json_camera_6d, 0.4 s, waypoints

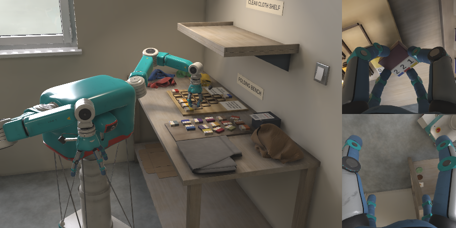R -293 185 1301, 0 92 38, 64 -29 71, 126, tips 0 -73 123, 72 0 123, 0 72 123, -72 0 123. L 141 -59 2128, -1 93 37, 64 29 -71, 41, tips 0 27 123, 27 0 123, 0 -28 123, -27 0 123. Base. Camera 1623, 1 -93 -38
{"right": {"position": [-0.293, 0.185, 1.301], "rotation": [-0.766, -0.248, 0.594, 0.643, -0.294, 0.707], "gripper": 0.126, "thumb": [0.000, -0.073, 0.123], "index": [0.072, 0.000, 0.123], "middle": [0.000, 0.072, 0.123], "ring": [-0.072, 0.000, 0.123]}, "left": {"position": [0.141, -0.059, 2.128], "rotation": [0.767, -0.234, 0.597, 0.641, 0.289, -0.711], "gripper": 0.041, "thumb": [0.000, 0.027, 0.123], "index": [0.027, 0.000, 0.123], "middle": [0.000, -0.028, 0.123], "ring": [-0.027, 0.000, 0.123]}, "base": [0.000, 0.000, 0.000]}

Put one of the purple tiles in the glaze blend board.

{"right": {"position": [-0.292, 0.185, 1.301], "rotation": [-0.766, -0.248, 0.593, 0.643, -0.294, 0.707], "gripper": 0.126, "thumb": [0.000, -0.073, 0.123], "index": [0.072, 0.000, 0.123], "middle": [0.000, 0.072, 0.123], "ring": [-0.072, 0.000, 0.123]}, "left": {"position": [0.170, -0.115, 2.267], "rotation": [0.906, -0.158, 0.394, 0.424, 0.344, -0.838], "gripper": 0.026, "thumb": [0.000, 0.016, 0.119], "index": [0.014, 0.000, 0.117], "middle": [0.000, -0.012, 0.117], "ring": [-0.012, 0.000, 0.117]}, "base": [0.000, 0.000, 0.001]}
